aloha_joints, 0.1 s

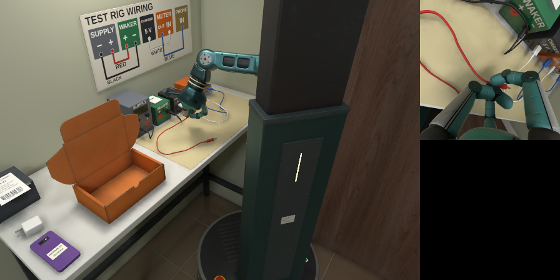R joints -58 -17 107 25 -69 90, 226 232 70, 39 8 -92, 67 -71 23, 16, tips 0 30 106, 8 5 134, -8 5 133. Torso joints 817. Base. Camera -744 390 641, 80 -20 -57, -24 -97 -1
[-1.006, -0.297, 1.866, 0.428, -1.201, 1.577, 0.11, 0.000, 0.030, 0.106, 0.008, 0.005, 0.134, -0.008, 0.005, 0.133, 0.817, 0.000, 0.000, 0.000]

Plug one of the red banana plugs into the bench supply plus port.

[-0.956, -0.310, 1.854, 0.545, -1.217, 1.198, 0.00, 0.000, 0.029, 0.105, -0.002, -0.001, 0.124, 0.003, -0.001, 0.124, 0.817, 0.000, 0.000, 0.000]
